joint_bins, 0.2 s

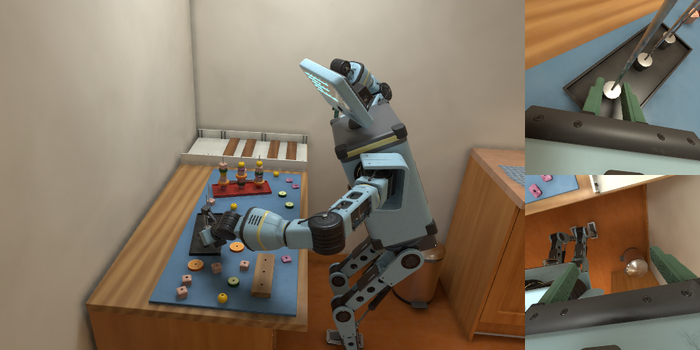R joints 88 119 -9 134 -37 115 -143, 157 -396 1195, 0 0 -100, 1 -100 0, 110. L joints 111 63 -97 87 -63 37 -39, 629 332 929, 51 -54 -67, -72 -70 1, 27. Torso joints 418. Base. Camera 339 1461 1761, 8 -89 -45, -99 -10 2

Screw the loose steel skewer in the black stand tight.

129 128 127 128 128 128 128 255 128 128 128 129 128 128 128 96 128 128 128 128
